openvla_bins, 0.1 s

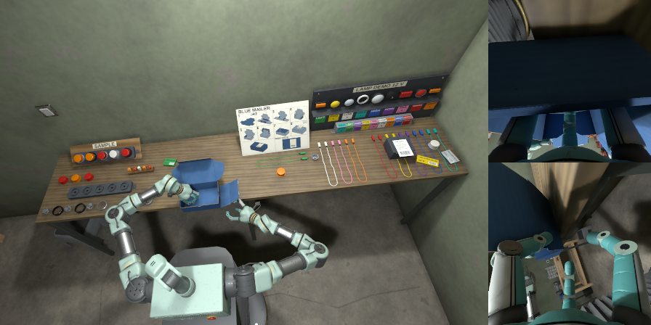R -63 255 1503, -72 -23 66, -5 96 28, 61, tips 0 -39 147, 34 19 147, -33 19 147. L -283 206 1551, 42 41 81, -51 -63 59, 0, tips 0 4 142, 3 -6 143, -7 -4 146. Base. Camera 2238, -10 -54 -83

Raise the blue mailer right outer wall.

121 127 125 128 129 128 112 128 128 128 128 128 128 128 128 128 128 128 128 128 128 128 0 128 128 128 128 128 128 128 128 128 128 128 128
